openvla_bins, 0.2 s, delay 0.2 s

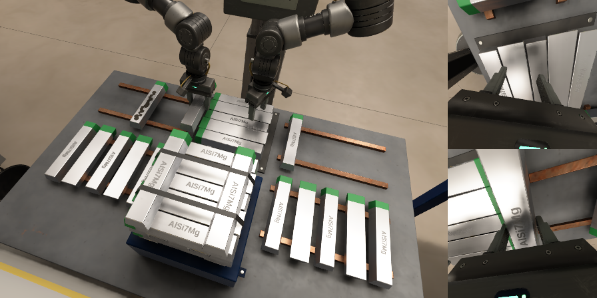R -91 -165 935, -2 56 83, -95 -26 16, 54. L 122 -137 919, -2 56 83, -66 62 -43, 62. Base. Camera 788, 2 -56 -83

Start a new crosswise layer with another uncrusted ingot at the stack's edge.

135 132 130 128 128 128 101 140 133 125 128 144 152 143 128 128 128
